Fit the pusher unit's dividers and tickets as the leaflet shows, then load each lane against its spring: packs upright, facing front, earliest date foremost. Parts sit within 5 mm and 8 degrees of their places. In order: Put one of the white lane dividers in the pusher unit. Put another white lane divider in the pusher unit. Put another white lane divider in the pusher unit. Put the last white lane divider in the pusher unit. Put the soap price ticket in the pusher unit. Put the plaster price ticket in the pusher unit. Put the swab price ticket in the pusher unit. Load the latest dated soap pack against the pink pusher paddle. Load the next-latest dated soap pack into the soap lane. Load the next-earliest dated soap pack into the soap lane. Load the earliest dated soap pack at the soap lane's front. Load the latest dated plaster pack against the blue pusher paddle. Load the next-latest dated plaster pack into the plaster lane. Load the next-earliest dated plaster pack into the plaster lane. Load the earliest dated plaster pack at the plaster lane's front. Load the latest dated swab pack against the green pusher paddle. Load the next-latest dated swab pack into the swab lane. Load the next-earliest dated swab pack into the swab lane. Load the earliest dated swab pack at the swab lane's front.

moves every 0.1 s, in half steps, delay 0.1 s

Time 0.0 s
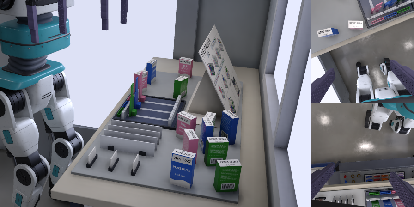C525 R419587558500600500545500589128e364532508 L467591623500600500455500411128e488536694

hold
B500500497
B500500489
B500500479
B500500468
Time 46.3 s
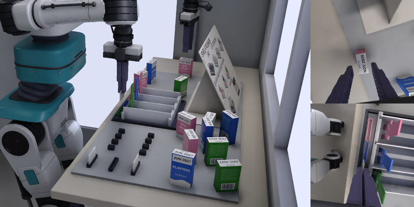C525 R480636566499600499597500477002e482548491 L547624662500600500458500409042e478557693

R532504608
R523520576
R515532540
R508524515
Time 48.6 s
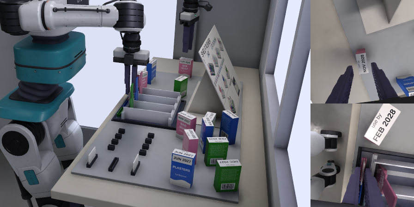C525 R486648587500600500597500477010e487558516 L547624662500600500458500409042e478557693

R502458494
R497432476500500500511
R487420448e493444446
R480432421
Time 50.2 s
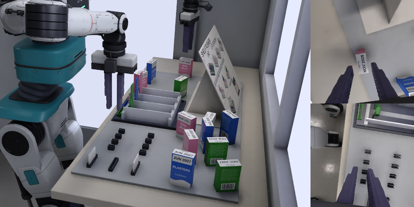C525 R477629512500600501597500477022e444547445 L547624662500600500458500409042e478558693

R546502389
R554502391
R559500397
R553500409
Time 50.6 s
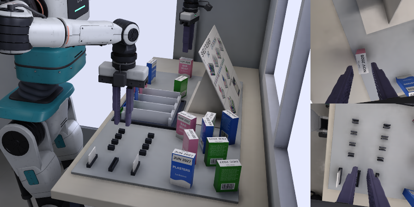C525 R487630487500600501597501477022e430552439 L547624662500600500458500409042e478557693

R542502431
R527502458
R512500483
hold
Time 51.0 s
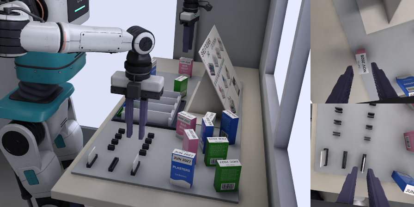C525 R496630471499600500597501477022e429553439 L547624662500600500458500409042e478557693

hold
hold
R502526501500502500500e504498501
R502554501
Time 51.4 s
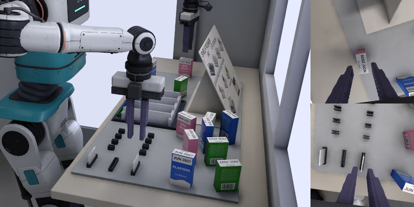C525 R496630471500600500597500477022e429553439 L547624662500600500458500409042e478557693

R502564501
R500566500
R498560499501500498500
R498548499
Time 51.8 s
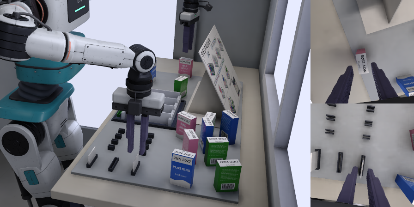C525 R496643471499600500597501477022e432555439 L547624662500600500458500409042e478558693

R501526498
hold
hold
R500498500500500500478
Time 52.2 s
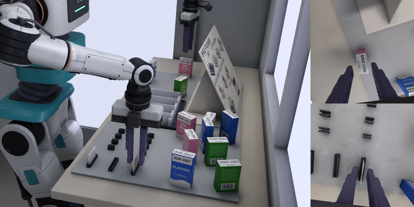C525 R496650471500600500597500477022e432557439 L547624662500600500458500409042e478558693

hold
hold
hold
hold
hold
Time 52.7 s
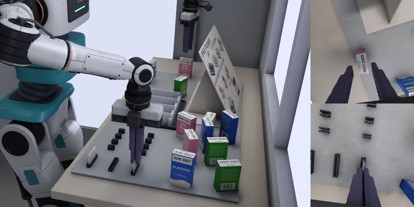C525 R496649471500600500597500476002e432557439 L547624662500600500458500409042e478558693

hold
hold
hold
hold
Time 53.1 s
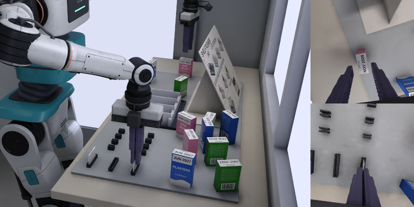C525 R496649471500600500597500477002e432557439 L547624662500600500458500409042e478558693

R498472506
R495444517
R484438545
R472448571e509478505
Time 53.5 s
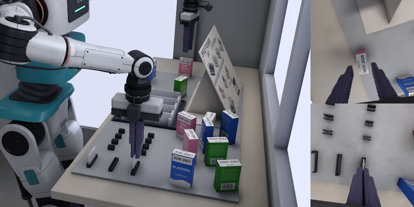C525 R496643473500600500597500477002e431556439 L547624662500600500458500409042e478558693

R464472591e522478509
R460492605
R458500611
R460500611
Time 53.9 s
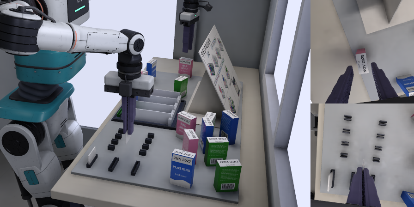C525 R488636492500600499597499476002e436552441 L547624662500600500458500409042e478558693

R462500612
R464500612e584488555
R468502614e590486569
R475500616
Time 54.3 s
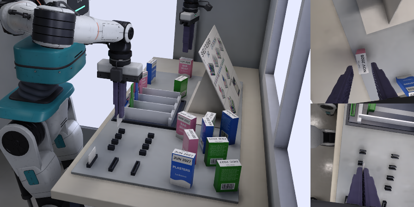C525 R480636517500600499597500477002e453550450 L547624662500600500458500409042e478557693

R483500618
R492500617
R506500617
R520500615e554502611
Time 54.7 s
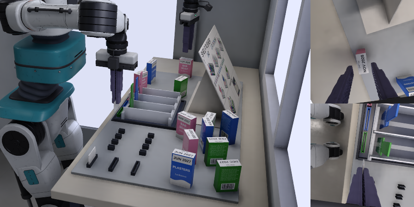C525 R477636543500600499597500477002e473549471 L547624662500600500458500409042e478557693

R524502608
R527504596
R520518565
R511532533
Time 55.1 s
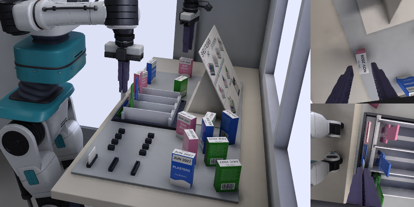C525 R482637569499600499597500476002e485552498 L547624662500600500458500409042e478557693

R505524512
hold
hold
hold
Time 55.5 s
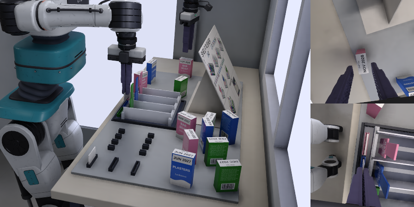C525 R483641572500600500597500477002e485554499 L547624662500600500458500409042e478557693

R502510499
R501520498
R500522500
R500518500
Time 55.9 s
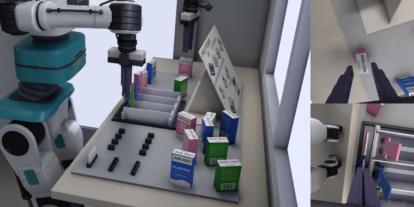C525 R483644572500600500597500476002e485555499 L547624662500600500458500409042e478557693

R501518498
R500518500
R500512500
hold
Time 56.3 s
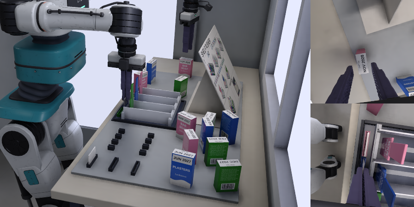C525 R483648572500600500597500477002e485558500 L547624662500600500458500409042e478557693

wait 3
R500500500500498500510
R500500500500498500509
hold
hold
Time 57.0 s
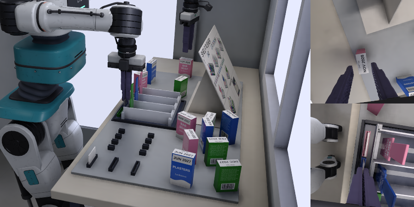C525 R483648571500600500597500477002e485558500 L547624662500600500458500409042e478557693

hold
hold
R502488499
R502460494
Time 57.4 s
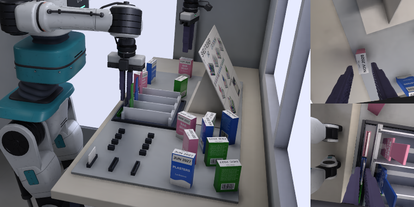C525 R483648572500600500597500477010e485558500 L547624662500600500458500409042e478557693

R498434479500500500511
R490424451
R483434424
R480460400
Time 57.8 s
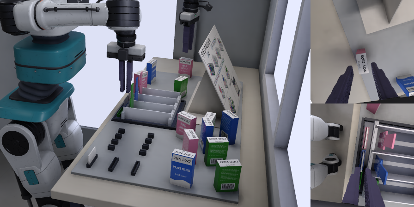C525 R482635566500600500597500477011e483550493 L547624662500600500458500409042e478557693

R480484387e447482392
R479496383
R477500382
R477502382
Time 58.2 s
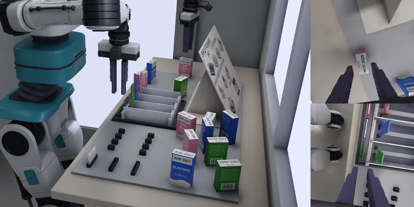C525 R477629539500600501597500477022e466547462 L547624662500600500458500409042e478558693

R477502382
R477502382e382510412
R477502382
R477502382
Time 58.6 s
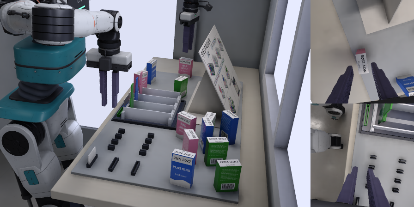C525 R471629513500600501597500477022e439550442 L547624662500600500458500409042e478557693

R479502383
R479500383
R482502394
R485502418
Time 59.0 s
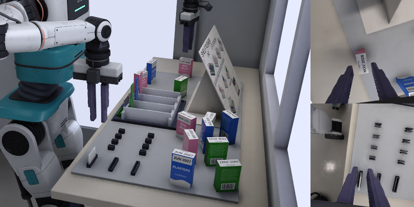C525 R467629491500600501597500477022e415556436 L547624662500600500458500409042e478557693

R489502447
R497500476
R500500494
hold
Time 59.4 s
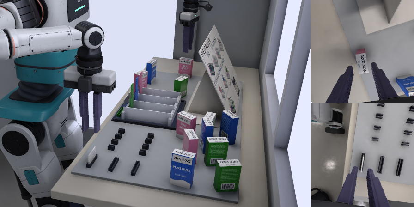C525 R464630479500600501597500477022e402560436 L547624662500600500458500409042e478557693

hold
R500526500
R500552500
R501564498
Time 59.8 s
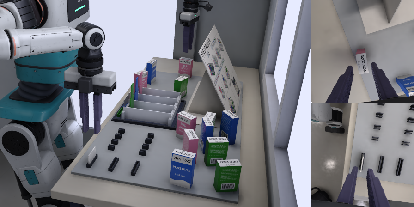C525 R464632479500600500597500477022e403560436 L547624662500600500458500409042e478557693

R501566498
R500558500
R502546501
R500526500
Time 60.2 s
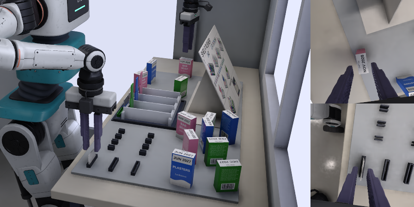C525 R464646478499600500597501477022e405561436 L547624662500600500458500409042e478557693

hold
hold
R500498500500502500478
hold
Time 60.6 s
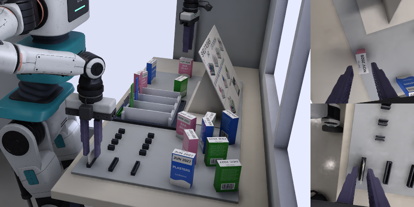C525 R464649478500600500597500477022e406561436 L547624662500600500458500409042e478557693

hold
hold
hold
hold
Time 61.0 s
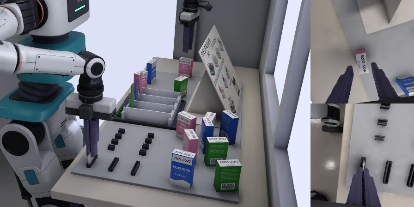C525 R464649478500600500597500476002e406561436 L547624662500600500458500409042e478557693

hold
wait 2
R503474511
R504450528
R511458568501498498500e556482502 Le501500498
